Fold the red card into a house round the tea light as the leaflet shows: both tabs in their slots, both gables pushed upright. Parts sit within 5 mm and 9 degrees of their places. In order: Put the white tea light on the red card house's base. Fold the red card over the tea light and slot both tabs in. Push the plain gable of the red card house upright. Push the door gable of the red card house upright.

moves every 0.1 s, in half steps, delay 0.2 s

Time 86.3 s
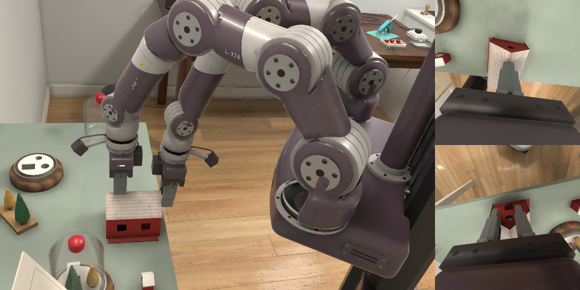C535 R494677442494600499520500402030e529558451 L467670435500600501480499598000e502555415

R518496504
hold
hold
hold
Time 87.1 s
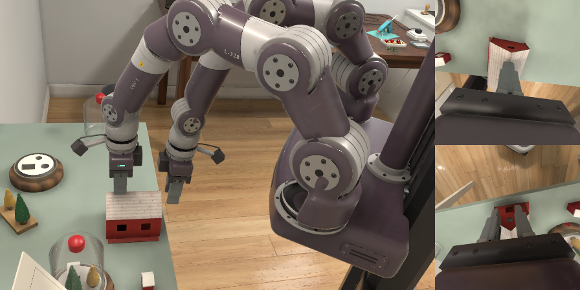C535 R497673442495600499521500402032e531554451 L467669434500600501480499598000e502555414

R508412502502500492500 L492456498500500498500
R508416502502500494540 L484442496500500496533
R506436500500500496540 L480438494500500494500
R504458500500500498512 L476440496500500494540
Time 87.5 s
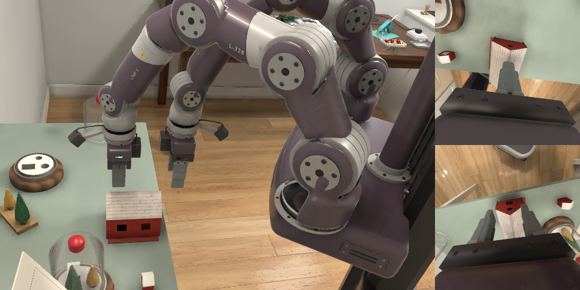C535 R499656443499600500521500402081e538541453 L465660434501600501480499598015e503549412

R502480500 L482456496500500496540
L490472496500500496539
L496486500
hold
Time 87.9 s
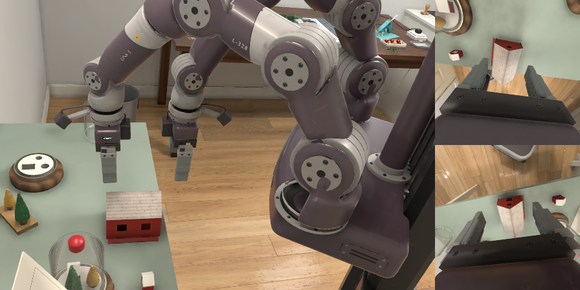C535 R499650442500600500521500402093e540538454 L461651433505600501480500598094e503545410

L502498500
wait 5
L504500502
hold
hold
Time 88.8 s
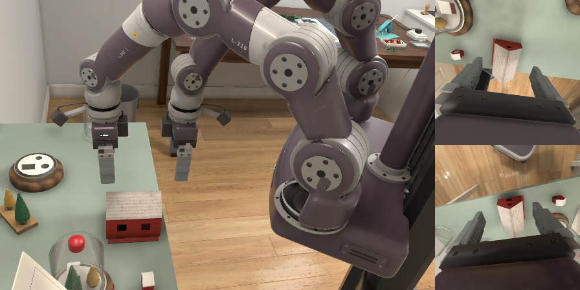C535 R499650442500600500521500402093e540538454 L460650433505600501480500598094e503546410

hold
hold
hold
hold
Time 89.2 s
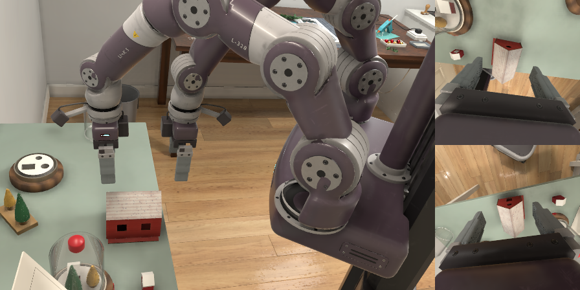C535 R499650442500600500521500402093e540538454 L461650433505600501480500598094e503546410

hold
hold
hold
hold
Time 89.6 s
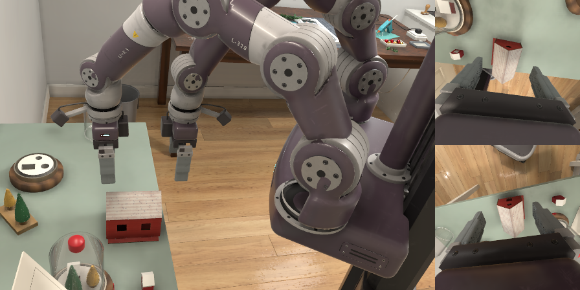C535 R499650442500600500521500402093e540538454 L461650433505600501480500598094e503546410

done
